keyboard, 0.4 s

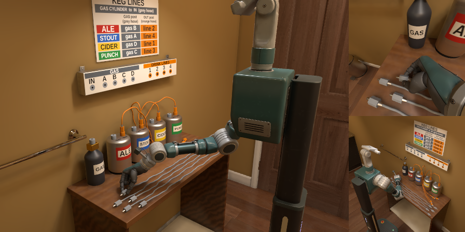R -212 702 1053, -26 80 -55, -79 15 60, 4, tips 12 33 124, 16 59 124, 7 44 65, -10 40 58, -21 40 53. Base. Camera 727, 0 32 95, 100 -1 0

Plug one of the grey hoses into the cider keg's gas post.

> r65 w8 i6 q3 x4 thumb -2 -13 10 index -4 14 10 middle 0 1 -2 ring 0 0 -1 little 0 0 -1
